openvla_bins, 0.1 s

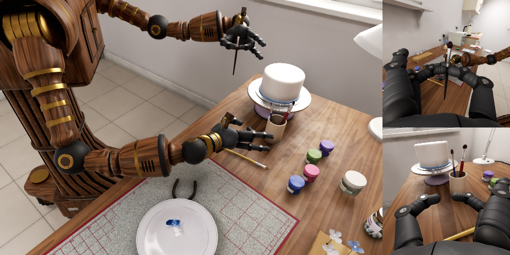R 184 -7 849, 76 -32 57, 64 52 -57, 20, tips 0 -20 129, 23 98 134, 0 18 131, -23 103 129. L 157 -267 852, -17 66 -73, -98 -12 13, 0, tips 0 12 129, 23 -79 145, 0 -6 130, -23 -79 145. Camera 668, 1 -74 -67

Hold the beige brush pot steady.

139 135 133 123 128 135 41 128 128 128 128 128 128 128 128 128 128 128 128 128 128 128 128 128 128 0 128 128 128 128 128 128 128 128 128 128 128 128
